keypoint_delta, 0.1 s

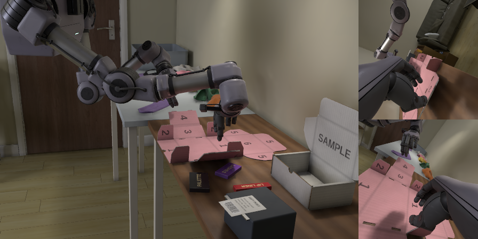R 140 424 1117, 0 97 24, 0 -24 97, 30, tips 15 24 125, 22 69 125, 5 69 125, -11 40 66, -27 37 60. L -10 403 1374, 43 87 -24, 5 24 97, 30, tips 15 -24 124, 22 -69 126, 5 -69 126, -11 -40 66, -27 -38 59. Base. Camera 508, 1 32 95, 100 -3 0

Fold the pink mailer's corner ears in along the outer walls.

R500500484499499505494501496t500501500i500500500m500500500r500500500l500500500 L500492502499499495500502504t500500500i500500500m500500500r500500500l500500500 B500500500
